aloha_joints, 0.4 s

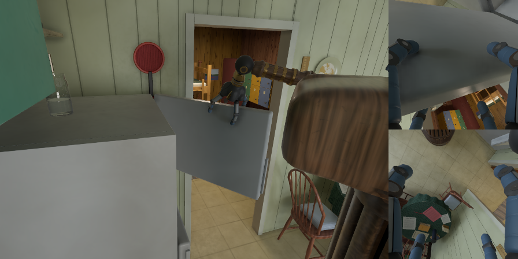R joints 32 115 -58 80 116 -115 30, 637 -97 1860, 2 14 -99, 83 55 10, 195, tips 0 -110 179, 109 0 179, 0 109 179, -109 0 179. L joints -17 98 70 123 101 88 28, 531 645 1628, 39 36 -85, -70 71 -1, 169, tips 0 95 178, 97 1 179, 0 -94 179, -94 0 179. Torso joints 715. Camera -536 301 1917, 84 42 -35, 46 -89 2
[-0.291, 1.715, 1.218, 2.150, 1.765, 1.542, 0.483, 0.87, 0.000, 0.095, 0.178, 0.097, 0.001, 0.179, 0.000, -0.094, 0.179, -0.094, 0.000, 0.179, 0.555, 2.008, -1.007, 1.404, 2.027, -2.011, 0.530, 1.00, 0.000, -0.110, 0.179, 0.109, 0.000, 0.179, 0.000, 0.109, 0.179, -0.109, 0.000, 0.179, 0.715]

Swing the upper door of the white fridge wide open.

[-0.288, 1.717, 1.308, 1.961, 1.835, 1.457, 0.843, 0.87, 0.000, 0.095, 0.178, 0.094, -0.001, 0.180, 0.000, -0.095, 0.179, -0.095, 0.000, 0.179, 0.554, 2.008, -1.007, 1.404, 2.027, -2.011, 0.530, 1.00, 0.000, -0.110, 0.179, 0.109, 0.000, 0.179, 0.000, 0.109, 0.179, -0.109, 0.000, 0.179, 0.715]
